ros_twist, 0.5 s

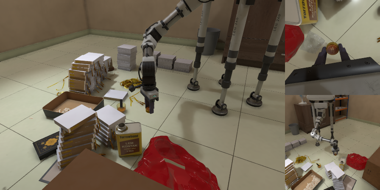R 621 224 169, -1 0 -100, 16 -99 -1, 38. Camera 859 970 720, -23 -83 -51, -96 28 -2

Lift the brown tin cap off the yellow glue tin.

twist: {linear: {x: -0.021, y: -0.011, z: -0.203}, angular: {x: -0.01, y: 0.00, z: -0.13}}
gripper: {position: 0.028}
